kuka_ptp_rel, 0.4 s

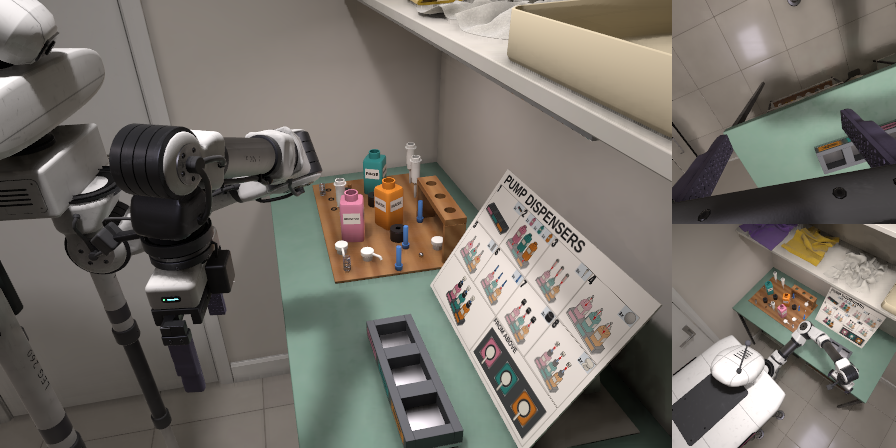R joints -4 107 61 104 64 112 70, 500 -325 302, 0 0 -100, 0 100 0, 110. Torso joints 624. Base. Camera 673 -750 703, -3 86 -52, 100 -1 -6

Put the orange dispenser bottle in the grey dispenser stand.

PTP_REL {A1 -0.02, A2 -0.13, A3 0.02, A4 0.18, A5 0.09, A6 -0.04, A7 -0.09}
SET_torso({t1 11.2})
